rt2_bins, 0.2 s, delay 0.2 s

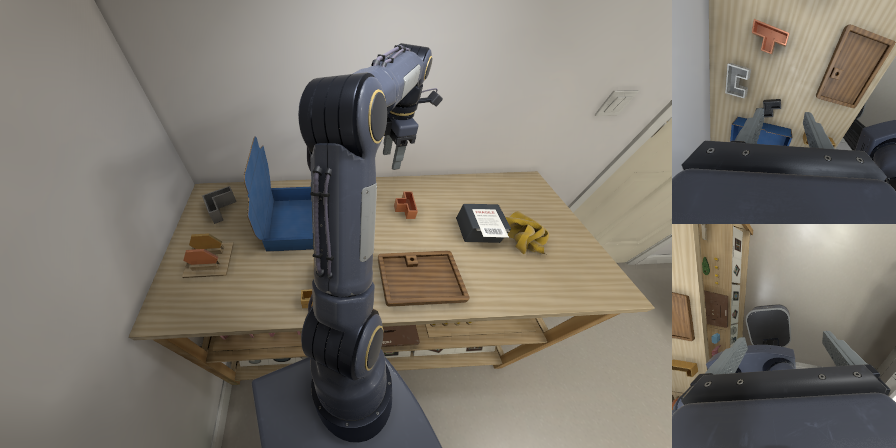R 398 -199 1263, 0 0 -100, 0 -100 0, 110. L 351 569 1145, -1 0 -100, -13 -99 0, 57. Base. Head 69 50. Camera 0 73 1569, 23 60 -77, 93 -36 0

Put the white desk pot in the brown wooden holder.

0 128 128 128 128 128 128 0 130 160 108 128 128 119 124 128 128 128 128 128
